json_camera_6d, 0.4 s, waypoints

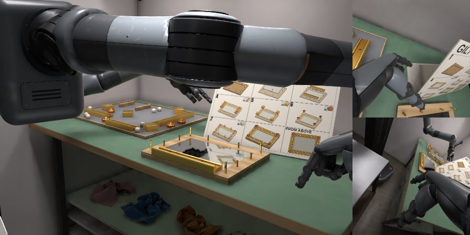R 291 137 644, -2 97 24, -62 -21 75, 71, tips 17 -13 122, 29 105 124, 6 43 75, -13 40 67. L 100 -76 1315, 55 64 -53, -44 -32 -84, 69, tips 17 12 122, 29 -103 124, 6 -44 75, -13 -40 67. Base. Camera 393, 1 -97 -25
{"right": {"position": [0.291, 0.137, 0.644], "rotation": [-0.781, 0.135, -0.610, -0.625, -0.205, 0.753], "gripper": 0.071, "thumb": [0.017, -0.013, 0.122], "index": [0.029, 0.105, 0.124], "middle": [0.006, 0.043, 0.075], "ring": [-0.013, 0.040, 0.067]}, "left": {"position": [0.100, -0.076, 1.315], "rotation": [0.708, -0.699, -0.104, -0.439, -0.320, -0.839], "gripper": 0.069, "thumb": [0.017, 0.012, 0.122], "index": [0.029, -0.103, 0.124], "middle": [0.006, -0.044, 0.075], "ring": [-0.013, -0.040, 0.067]}, "base": [0.000, 0.000, 0.000]}

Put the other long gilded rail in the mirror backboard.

{"right": {"position": [0.291, 0.137, 0.644], "rotation": [-0.780, 0.135, -0.610, -0.625, -0.205, 0.753], "gripper": 0.070, "thumb": [0.017, -0.013, 0.122], "index": [0.029, 0.105, 0.124], "middle": [0.006, 0.043, 0.075], "ring": [-0.013, 0.040, 0.067]}, "left": {"position": [0.113, -0.073, 1.306], "rotation": [0.708, -0.699, -0.104, -0.440, -0.320, -0.839], "gripper": 0.059, "thumb": [0.017, 0.005, 0.123], "index": [0.028, -0.092, 0.125], "middle": [0.006, -0.044, 0.074], "ring": [-0.013, -0.040, 0.066]}, "base": [0.000, 0.000, 0.000]}
